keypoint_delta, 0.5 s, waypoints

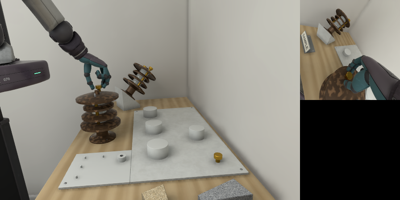R -220 164 800, 0 100 -1, 79 1 62, 29, tips 15 25 124, 23 69 125, 6 69 125, -10 41 66, -22 39 59. Base. Camera 1197, -1 28 96, 100 5 0

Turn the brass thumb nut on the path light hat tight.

R502499498548500491451499517t500499500i500500500m500500500r500500500l501500500 B500500500
